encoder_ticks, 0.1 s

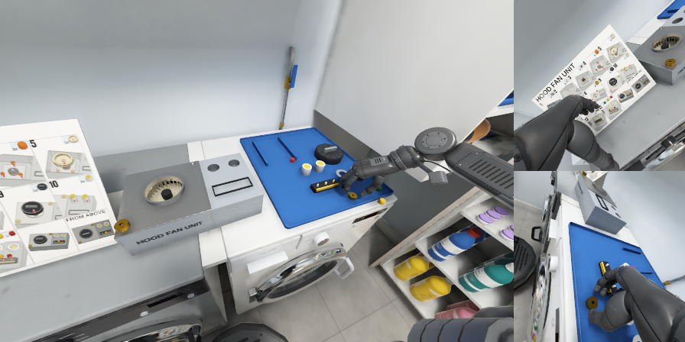R joints 105 99 -95 100 120 -70 -57, 370 -473 38, 0 1 -100, 60 80 1, 31, tips 15 24 124, 24 70 125, 6 70 125, -10 40 66, -21 39 60. L joints 124 100 -74 123 97 -92 20, 330 420 205, 0 0 -100, -100 9 0, 96, tips 15 12 123, 21 -106 124, 4 -106 125, -13 -107 122, -28 -104 102. Torso joints 203. Base. Head -20 35. Camera 141 -31 444, 69 -28 -67, -34 -94 5
3239,3176,971,3183,3413,1246,1400,31,15,24,124,24,70,125,6,70,125,-10,40,66,-21,39,60,3455,3186,1206,3453,3155,1002,2273,96,15,12,123,21,-106,124,4,-106,125,-13,-107,122,-28,-104,102,203,0,0,2048,1820,2446

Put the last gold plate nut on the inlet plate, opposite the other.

3226,3176,957,3182,3416,1270,1384,30,15,25,124,24,70,125,6,69,125,-10,40,66,-21,39,60,3455,3186,1206,3453,3155,1002,2273,96,15,12,123,21,-106,124,4,-106,125,-13,-107,122,-28,-104,102,203,0,0,2048,1820,2446
